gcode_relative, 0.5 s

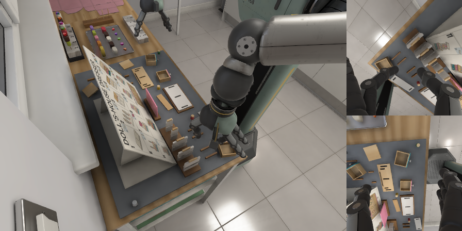R 454 -255 1004, 0 0 -100, -100 -2 0, 126, tips 0 -75 145, 23 74 147, 0 74 147, -23 74 147. L 505 301 972, 0 0 -100, 69 -73 0, 35, tips 0 34 145, 23 -101 131, 0 -18 147, -23 -101 131. Base. Camera 747 492 1471, -29 -51 -81, -89 44 5

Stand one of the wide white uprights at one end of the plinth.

T2 G91 G1 X20.5 Y8.9 Z-13.0 A0.1 B0.3 C-16.4 S9.5
T2 M100 (thumb) 0.0 -7.6 -1.9
T2 M100 (middle) 0.0 7.8 -2.9
